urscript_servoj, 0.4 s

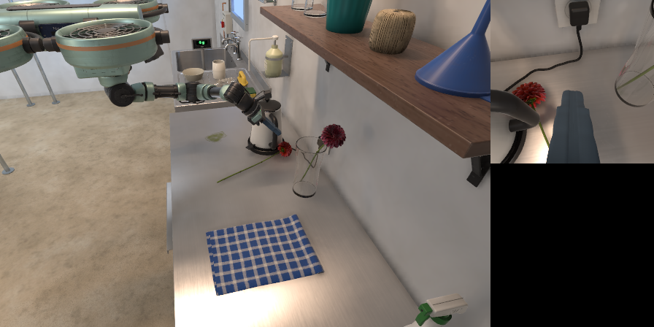R joints -21 76 72 94 142 86 -50, 646 -195 191, 70 -7 -71, -19 -98 -9, 0. Torso joints 617. Camera 310 -1120 784, 17 77 -61, 98 -22 -1
servoj([-0.3619, 1.3315, 1.2505, 1.6342, 2.4757, 1.4958, -0.8749])
rq_move(255)
set_torso([0.617])

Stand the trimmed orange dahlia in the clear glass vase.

servoj([-0.3384, 1.2897, 1.2767, 1.6392, 2.5077, 1.6075, -1.0279])
rq_move(215)
